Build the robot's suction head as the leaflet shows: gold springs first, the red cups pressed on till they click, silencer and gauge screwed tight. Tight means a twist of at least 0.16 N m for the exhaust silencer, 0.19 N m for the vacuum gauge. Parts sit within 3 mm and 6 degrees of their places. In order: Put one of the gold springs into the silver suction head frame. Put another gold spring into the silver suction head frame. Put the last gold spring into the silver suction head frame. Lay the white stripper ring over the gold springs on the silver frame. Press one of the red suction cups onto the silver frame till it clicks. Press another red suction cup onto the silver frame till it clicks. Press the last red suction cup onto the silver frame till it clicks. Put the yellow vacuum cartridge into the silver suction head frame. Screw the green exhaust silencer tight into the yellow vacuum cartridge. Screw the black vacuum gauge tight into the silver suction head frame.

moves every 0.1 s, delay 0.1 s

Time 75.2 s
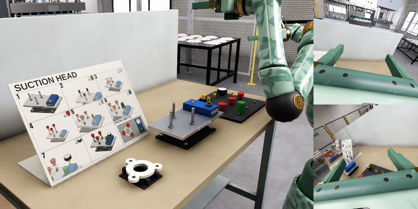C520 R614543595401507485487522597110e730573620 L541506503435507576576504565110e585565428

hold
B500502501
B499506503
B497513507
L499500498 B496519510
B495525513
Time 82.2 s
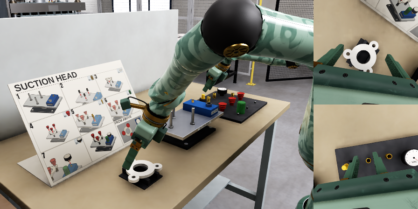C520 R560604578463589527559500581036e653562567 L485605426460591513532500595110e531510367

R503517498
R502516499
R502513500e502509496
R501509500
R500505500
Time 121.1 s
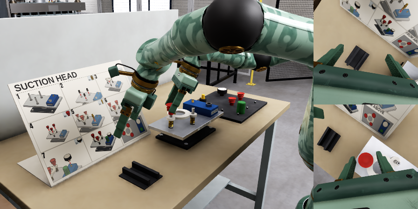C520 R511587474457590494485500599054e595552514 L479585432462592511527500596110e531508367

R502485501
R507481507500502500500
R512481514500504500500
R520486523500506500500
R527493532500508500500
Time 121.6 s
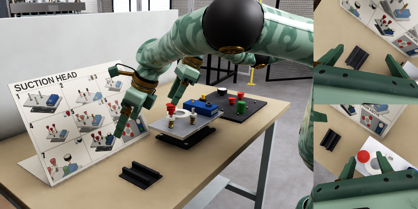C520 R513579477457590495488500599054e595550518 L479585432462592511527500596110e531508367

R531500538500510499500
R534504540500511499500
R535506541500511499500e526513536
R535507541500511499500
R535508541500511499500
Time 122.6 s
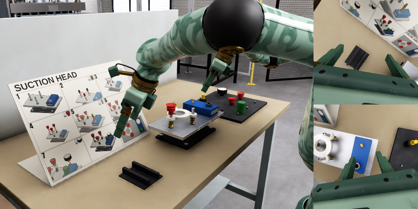C520 R548583520458590511526500596054e624559555 L479585432462592511527500596110e531508367

R535513540500511499500
R534513540500511499500
R534513540500511499500
R534514540500511500500e545503511
R534515540500511500500e545502508
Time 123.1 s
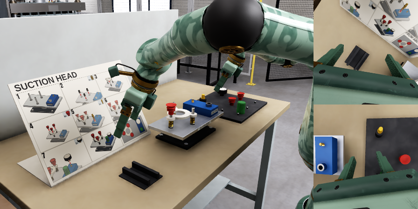C520 R568591544462590520547500588054e652561567 L479585432462592511527500596110e531508367

R534515539500511499500e543498507
R531514536500510499500
R528513531500509500500
R522510524500507500500
R515507517500504500500
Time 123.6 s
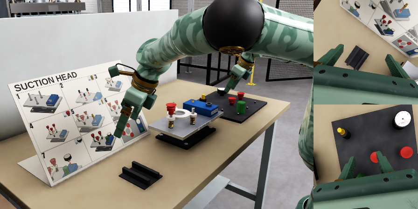C520 R585598564466590527563501578054e672559570 L479585432462592511527500596110e531508367

R507503509501502500500
hold
hold
hold
R501500500
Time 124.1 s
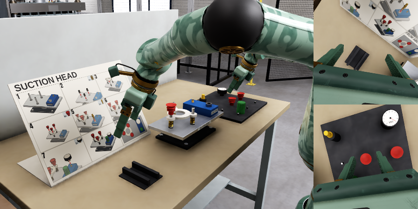C520 R587600567467590528565500576054e675558570 L479585432462592511527500596110e531508367

R500503499
R500507498
R499513498
R499518498
R500520498
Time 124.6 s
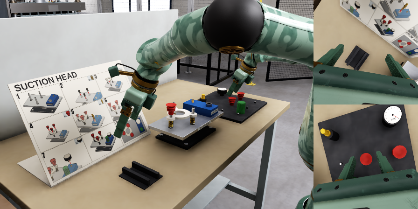C520 R587604566467590528565500576054e675559570 L479585432462592511527500596110e531508367

R500519498
R500515499
R501509500
R501504500
hold
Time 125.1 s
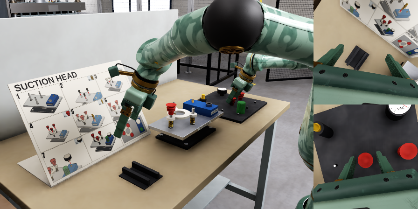C520 R587612566467590528565500576054e675563568 L479585432462592511527500596110e531508367

hold
R500500499499500500460
R500500499499500500460
R500499500500500500464
hold
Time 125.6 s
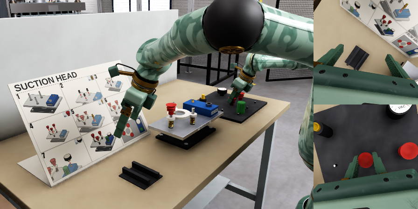C520 R587612566467590528565500576034e675563568 L479585432462592511527500596110e531508367

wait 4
R500500500
hold
hold
hold
R500493499
R500486499
R499478499
R497473497500499500500
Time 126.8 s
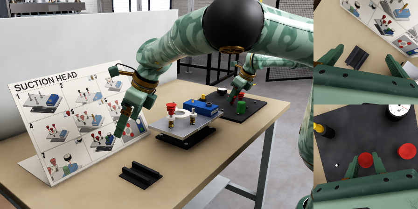C520 R586608566467590528565500576034e674561569 L479585432462592511527500596110e531508367

R490472490500497500500
R483474483500495500500
R474478475500493500500
R467482469500491500500
R464484466500490500500
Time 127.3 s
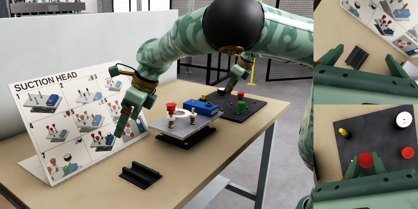C520 R577595557465590525558500582034e660560569 L479585432462592511527500596110e531508367

R463486465500489500500
R463487464500489500500e454504486
R463488463500489501500
R463489463500489501500
R462489463500489501500
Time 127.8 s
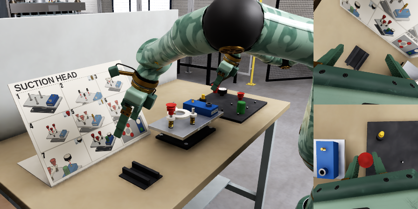C520 R557588537461590517540500592034e635561561 L479585432462592511527500596110e531508367

R462491463500489501500
R462492463500489501500
R462492463500489501500
R462492463500489501500e466496469
R462493463500489501500e468496467
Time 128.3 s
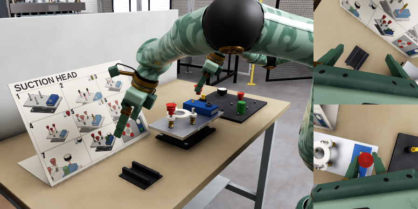C520 R536584517459591509520500598034e614558546 L479585432462592511527500596110e531508367

R463494464500489501500e470493467
R465496466500490501500e474492468
R469497470500491502500
R477499477499493502500
R484500485499495501500
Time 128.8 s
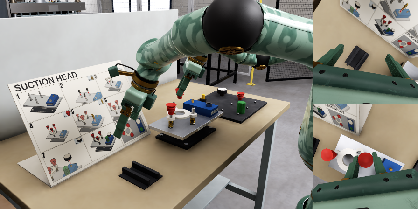C520 R517582498458591501501500600034e600553530 L478585432462592511527500596110e531508367

R492501493
hold
R500500500
hold
hold
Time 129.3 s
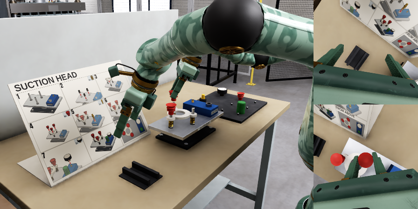C520 R514582495457590499498500600034e599553527 L479585432462592511527500596110e531508367

R501501500
R501502500
R501504500
R500506500
R500508500
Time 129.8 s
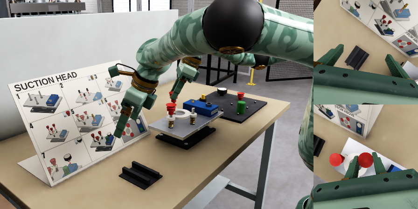C520 R514584495457590499498500600034e600554527 L479585432462592511527500596110e531508367

R501508500
R501510500
R499508500
R500505500
R500505500
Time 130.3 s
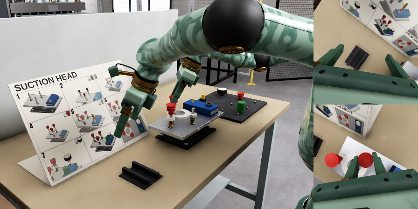C520 R514587495457590499498500600034e600555527 L479585432462592511527500596110e531508367

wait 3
R500502500
R500499500
hold
hold
R500499500501500500520
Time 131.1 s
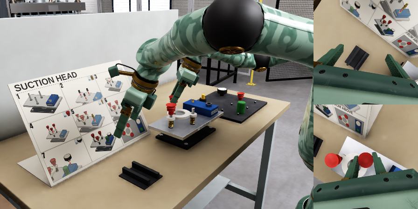C520 R514587495457590499498501600034e600555527 L479585432462592511527500596110e531509367

hold
R501499500500500500500
R501499500
hold
hold
R501492500
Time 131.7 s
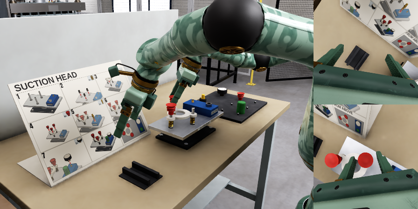C520 R514587495457590499498500600054e600555527 L479585432462592511527500596110e531508367

R503484502
R508480508500502500500
R515481515500505500500
R524487524500508499500
R531494532500510499500
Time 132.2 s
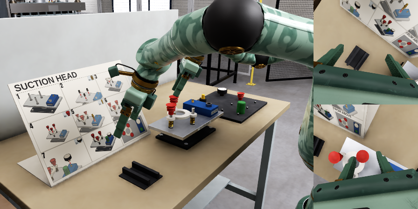C520 R517579498457590501502500600054e601553531 L479585432462592511527500596110e531508367

R537500537500511499500
R540504540500512499500
R540506541500512499500e534509532
R540507540500512499500
R540508540500512499500
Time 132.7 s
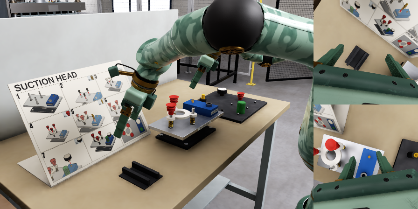C520 R536579519457590509522500598054e616556550 L479585432462592511527500596110e531508367

R540509540500513499500
R540509540500513499500
R540510540500512499500e542503520
R540511540500512499500e544503517
R540512540499512499500e545501515
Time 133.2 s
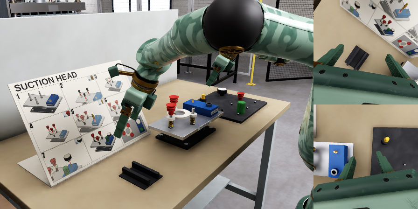C520 R557583540461590519544500590054e638558564 L479585432462592511527500596110e531508367

R540512539499512499500e546499513
R540513539500512499500e545497510
R539513539500512499500e545495507
R539514538500512499500
R539514538500512499500
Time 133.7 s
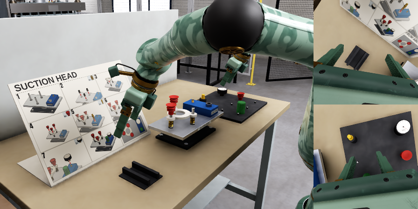C520 R581591564467591527564501576054e668557571 L479585432462592511527500596110e531508367

R538515538500512500500
R536515536500511500500
R533514532500510500500
R525510524501508500500
R517507516501505499500
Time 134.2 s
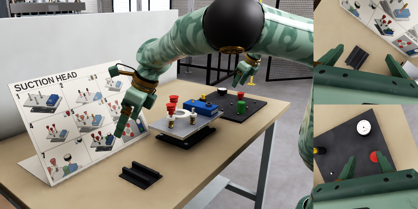C520 R600599583473591533579501562054e687550571 L479585432462592511527500596110e531508367

R509503508500503499500
hold
R501499500
hold
R500500500
R499504498
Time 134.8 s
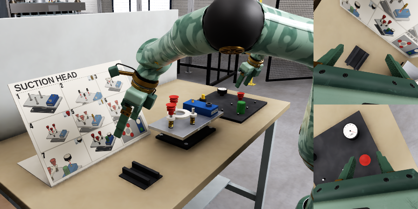C520 R603600587475591534581500559054e689549571 L479585432462592511527500596110e531508367

R498509495
R498515495
R499519496
R500520497
R500518498
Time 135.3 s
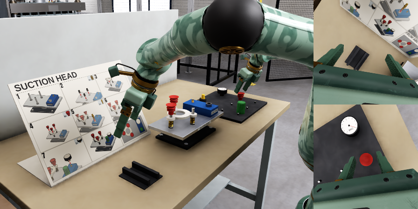C520 R602608585476591534581500559054e687553570 L479585432462592511527500596110e531508367

R500512499
R500507500
hold
hold
hold
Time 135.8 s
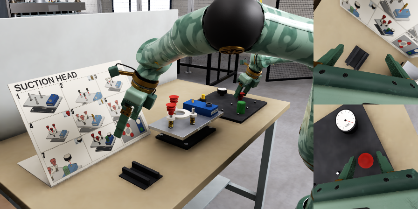C520 R602612585475591534581500559054e687554569 L479585432462592511527500596110e531508367

R501500499500500500460
R500500499500500500460
R500500500500500500467
hold
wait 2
R501493500
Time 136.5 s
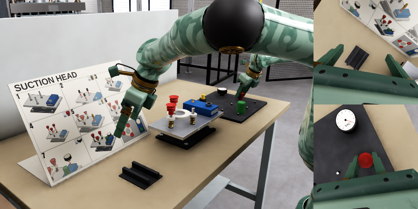C520 R602612584475591534581500559032e687554569 L479585432462592511527500596110e531508367

R500486500
R499478499
R497473495500499500500
R492472488500496500500
R486474480500494500500
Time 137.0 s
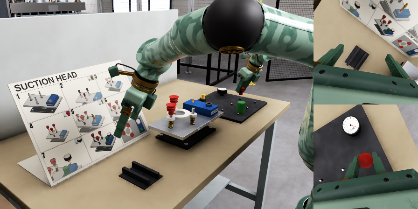C520 R601602583475591534580500560032e686551571 L479585432462592511527500596110e531508367

R479478471500491500500
R473483464500489500500
R470486459500488500500
R470487458500487500500
R470488458500487500500
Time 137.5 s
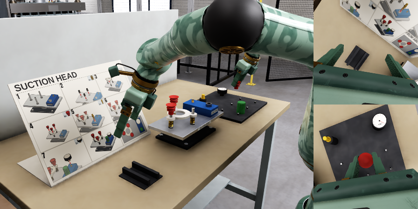C520 R589593567470591529569500572032e674555572 L479585432462592511527500596110e531508367

R469489457500487500500
R469490456500487500500
R470490457499487500500e457507490
R470491457499487501500
R469492456500487501500
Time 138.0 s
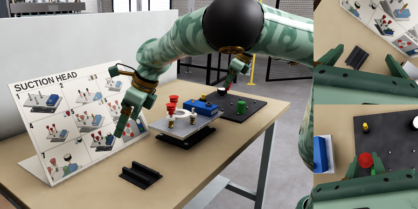C520 R573587543464591521549500587032e651559568 L479585432462592511527500596110e531508367

R469492456500487500500
R470493457500487500500
R470494457500487501500e463504476
R470495456499487501500e464505473
R470495456499487501500e466503472
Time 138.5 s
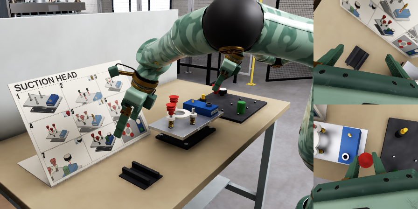C520 R556584519460591512526499596032e628560558 L479585432462592511527500596110e531508367

R470496456500487501500e467502470
R470497457500487501500e469501468
R470498457499487501500e472501467
R472498460499488501500e476500467
R475499463500489501500
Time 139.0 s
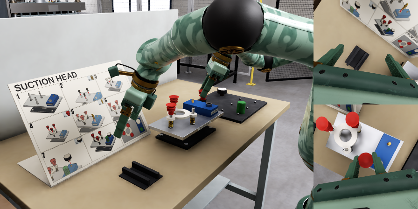C520 R538582493459591500500500600032e607560537 L479585432462592511527500596110e531508367

R481499472500492501500
R487499482499495501500
R494499491499497501500
hold
hold
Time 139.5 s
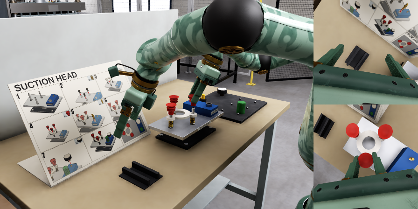C520 R530582482458591495488500599032e603558529 L479585432462592511527500596110e531508367

hold
hold
hold
R500502501
R500503501
R500505500
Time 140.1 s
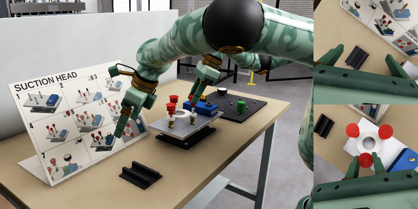C520 R530582482458591495488500599032e603559529 L479585432462592511527500596110e531508367

R501506500
R501507500
R501508500
R500510500
R500508500
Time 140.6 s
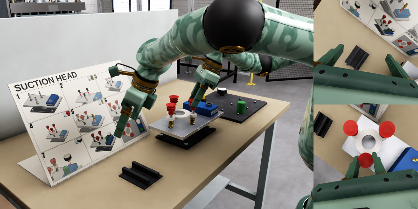C520 R530587482458591495488500599032e604561529 L479585432462592511527500596110e531508367

R500505500
R500506500
hold
hold
R500503500
R500500500
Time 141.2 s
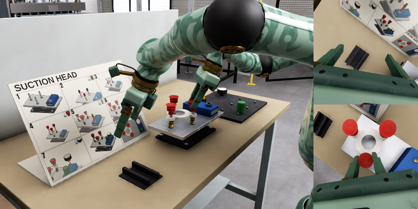C520 R530587482458590495488500599032e604562529 L479585432462592511527500596110e531508367

R500499500
hold
hold
R500499500500500500522
hold
R501499500
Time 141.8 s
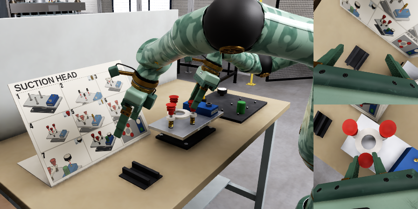C520 R530587482458591495488500599047e604561529 L479585432462592511527500596110e531508367

hold
hold
hold
R500492500
R501484501
R502478506500501500500
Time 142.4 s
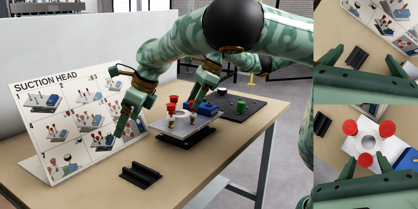C520 R530584482458591495488500599054e603559530 L479585432462592511527500596110e531508367

R504477513500503499500e498489508
R508482524500505499500
R510490534500508498500
R513498544500510498500
R515504550500511497480
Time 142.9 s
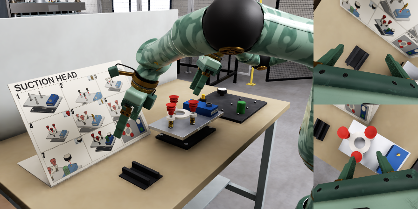C520 R533576494459591499498500600054e607555540 L479585432462592511527500596110e531508367

R515508551500511497500
R515509550500512497500e523505523
R515510551500512497500
R515512551500511497500
R516513550500511497500
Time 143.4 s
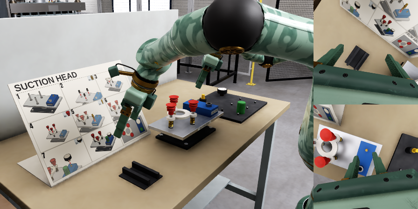C520 R541581522465593507520501598034e620557553 L479585432462592511527500596110e531508367

R516513549500511497500
R515514549500512498500
R514515549499512498500e522507510
R514515546499510498500
R513514540500509498500
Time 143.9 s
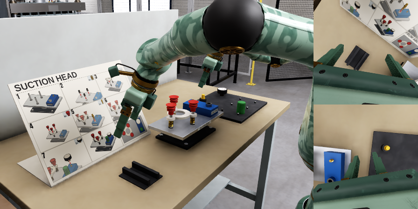C520 R549589550471595512540501592034e632560560 L479585432462592511527500596110e531508367

R510511531500507498500
R506508520500505499500
R503503510
R501500503
hold
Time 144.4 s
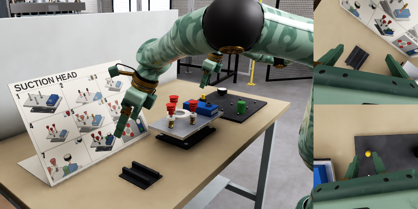C520 R553593562474596514548500588034e636560562 L479585432462592511527500596110e531508367

hold
R501504500
R501510501
R501516502
R500520501
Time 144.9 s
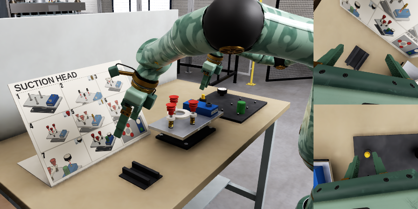C520 R553597562474596514548500587034e637562561 L479585432462592511527500596110e531508367

R500519500
R501517500
R501512500
R500506500
R500502499
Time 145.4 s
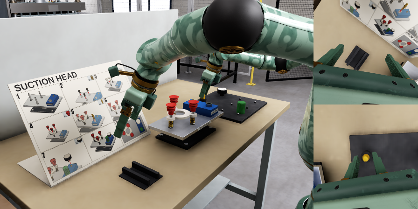C520 R553605563474596514548500588034e638566560 L479585432462592511527500596110e531508367

hold
hold
R501499500500500500466
hold
R500500500
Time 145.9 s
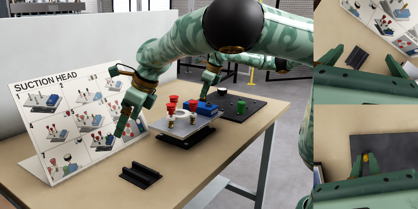C520 R553606562474596514548500588012e638566560 L479585432462592511527500596110e531508367

hold
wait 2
R500493500
R500486500
R501478500
R501472499
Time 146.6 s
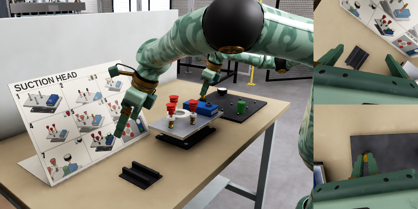C520 R553603563474596514548500588012e637565560 L479585432462592511527500596110e531508367

R500467496
R500467492500498500500
R499472482500496499500
R498478471500493499500
R497484460500491500500e487496495
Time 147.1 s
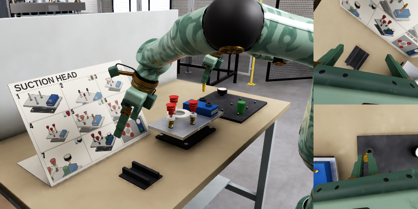C520 R553587558474596514546500589012e634557563 L479585432462592511527500596110e531508367

R497488452499489500500
R497492449499489500500
R496494448500489500500
R496496447500488499500
R497496448500488499500
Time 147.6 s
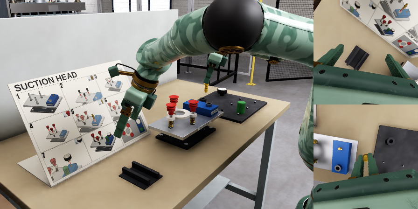C520 R550581530472596508526499597012e624554558 L479585432462592511527500596110e531508367

R497498452499489500500e480502483
R498499457499490500500e483505483
R498500467499492500500
R499501478500495501500
R500501488
